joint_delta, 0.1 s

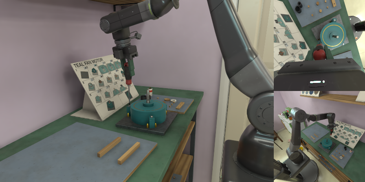R joints 8 37 66 -10 81 106, 588 -179 221, -8 -17 -98, -93 38 1, 33. Torso joints 454. Base. Camera 187 648 403, 39 -88 -28, -92 -40 -3

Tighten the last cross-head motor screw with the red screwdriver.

R510521463531555780490 B500500500
